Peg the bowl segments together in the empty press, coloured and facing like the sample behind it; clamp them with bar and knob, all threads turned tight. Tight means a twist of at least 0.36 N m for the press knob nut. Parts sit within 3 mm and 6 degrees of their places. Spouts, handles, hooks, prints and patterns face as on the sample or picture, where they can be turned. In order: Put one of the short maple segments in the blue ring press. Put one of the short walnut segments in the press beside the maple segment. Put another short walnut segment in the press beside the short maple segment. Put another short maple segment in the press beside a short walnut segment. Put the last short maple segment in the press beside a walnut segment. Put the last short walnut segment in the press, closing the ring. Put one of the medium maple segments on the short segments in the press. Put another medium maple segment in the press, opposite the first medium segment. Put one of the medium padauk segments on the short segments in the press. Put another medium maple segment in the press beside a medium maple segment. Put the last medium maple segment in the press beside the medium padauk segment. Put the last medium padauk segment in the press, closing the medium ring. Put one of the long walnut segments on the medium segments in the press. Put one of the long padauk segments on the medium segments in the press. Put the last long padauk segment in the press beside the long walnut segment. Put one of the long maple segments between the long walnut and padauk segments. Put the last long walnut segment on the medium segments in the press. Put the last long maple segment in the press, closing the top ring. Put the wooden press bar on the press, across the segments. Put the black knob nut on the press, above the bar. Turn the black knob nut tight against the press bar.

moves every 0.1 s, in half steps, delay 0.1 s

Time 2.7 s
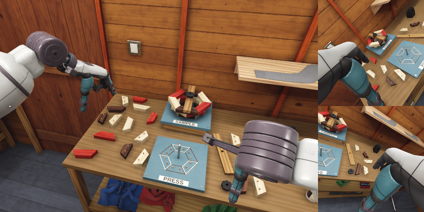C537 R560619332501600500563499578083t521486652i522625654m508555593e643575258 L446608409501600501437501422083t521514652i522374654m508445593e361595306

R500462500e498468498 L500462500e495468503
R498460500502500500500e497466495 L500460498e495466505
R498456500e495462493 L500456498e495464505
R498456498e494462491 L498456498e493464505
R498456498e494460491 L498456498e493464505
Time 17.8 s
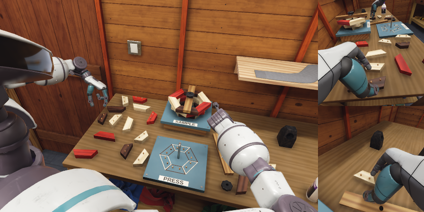C537 R599691442501590543600501495032t521522653i522594655m508554593e580631306 L414686500498590457400500504032t522478653i522406655m509446593e322618442

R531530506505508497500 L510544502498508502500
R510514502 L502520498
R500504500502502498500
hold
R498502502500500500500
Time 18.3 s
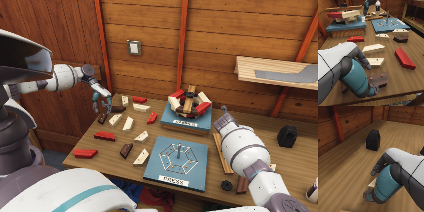C537 R608696444506588547599500487032t521522653i522594655m508554593e578634308 L417696501495589455401500511032t522478653i522406655m509446593e330624445

hold
R500498500
R500486498
R504476491
R512474470
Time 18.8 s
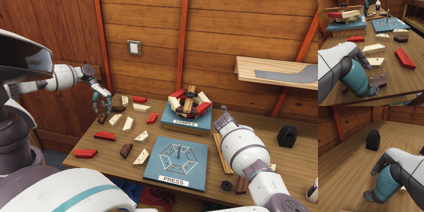C537 R608695444506588547599500487032t521522653i522594655m508554593e578633308 L417696501495589455401500511032t522478653i522406655m509446593e330624445

R522476449
R527488436e520484439
R526500438e518486440
R519510455
R508510477
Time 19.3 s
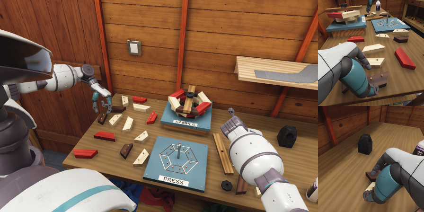C537 R613691431507588547599500487032t521522653i522594655m508554593e582630295 L417696501495589455401500511032t522478653i522406655m509446593e329624445

R501506494
hold
hold
hold
R502492492500498500500
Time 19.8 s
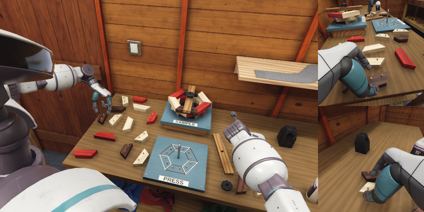C537 R614692428506588547599500487032t521522653i522594655m508554593e583630292 L416696501495589455401500511032t522478653i522406655m509446593e329624445

R503486484500494500500
R506498471500486500500
R506518460500482500500
R504530466500486502500
R503526484
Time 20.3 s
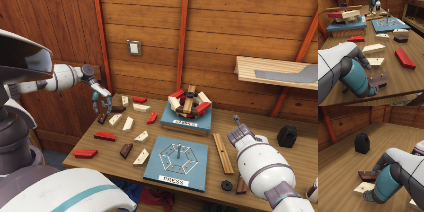C537 R615692422502588547600500495032t521522653i522594655m508554593e584629284 L416696501495589455401500511032t522478653i522406655m509446593e329624445

R500516498500498500500
hold
hold
hold
R497504507
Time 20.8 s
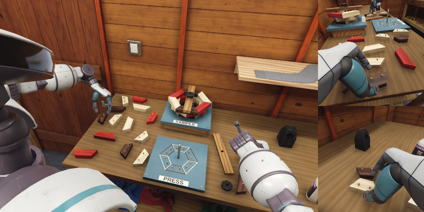C537 R615696420501588547600500499032t521522653i522594655m508554593e583630281 L416696501495589455401500511032t522478653i522406655m509446593e329624445

R493508515e499500518
R491516517
R493520515
R495524507
R500516502
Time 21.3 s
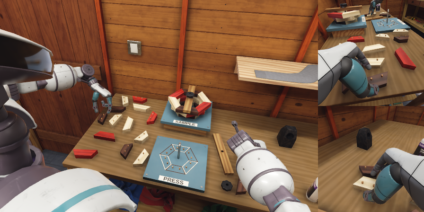C537 R613700423501588547600500499032t521522653i522594655m508554593e583632285 L416696501495589455401500511032t522478653i522406655m509446593e329624445

R506508499
R512504502
R513500505
R513500505
hold
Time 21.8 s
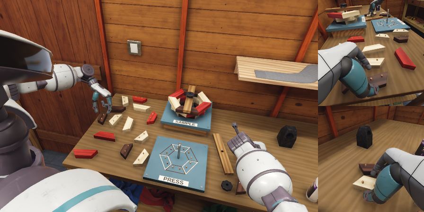C537 R615701424501588547600500499032t521522653i522594655m508554593e582633286 L417696501495589455401500511032t522478653i522406655m509446593e329624445

R504496501
R500484498
R498472491
R496472481
R493482474e507482473
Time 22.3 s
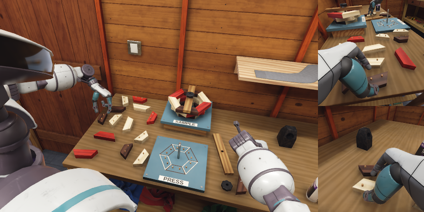C537 R616698423501588547600500498032t521522653i522594655m508554593e583631285 L417696501495589455401500511032t522478653i522406655m509446593e329624445

R496494479
hold
hold
R500500502
hold
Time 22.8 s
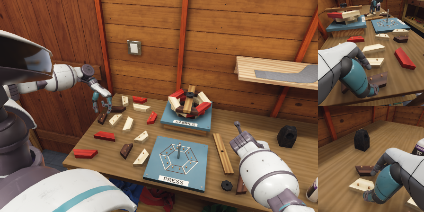C537 R615696420501588547600500498032t521522653i522594655m508554593e584629281 L417696501495589455401500511032t522478653i522406655m509446593e329624445

hold
R499510504t500501500i500498500
R500520508498498500500t500505499i500495499m500500498
R500528512t500501500i500498500m500500499
R499528514500500500500t500501500
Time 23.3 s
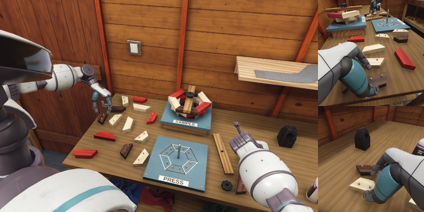C537 R615698420500589546600500499030t521523653i522592655m508554593e583630283 L416696501495589455401500511032t522478653i522406655m509446593e329624445

R500528512m500500501
R500522508
R499510504
R500504500
hold
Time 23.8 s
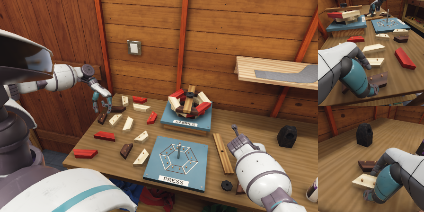C537 R615704423500589546600500499029t521524653i522592655m509554593e582633286 L417696501495589455401500511032t522478653i522406655m509446593e329624445

hold
Rt500502500i500498500
R500502500t500505500i501495500
Ri501495500
Rt500504500i501495500
